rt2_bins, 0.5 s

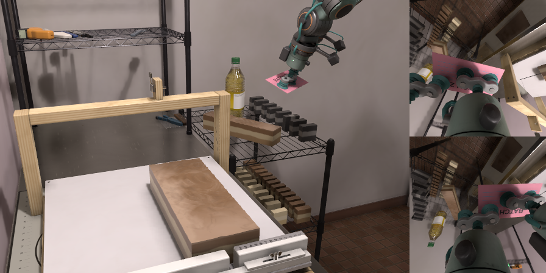R 488 -37 299, 36 2 -93, -13 99 -3, 0. L 483 49 276, 36 -10 -93, 15 99 -5, 0. Camera 119 1100 537, 48 -80 -36, -86 -52 0

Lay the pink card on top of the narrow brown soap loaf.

0 134 127 115 128 128 128 255 128 128 128 128 128 128 255
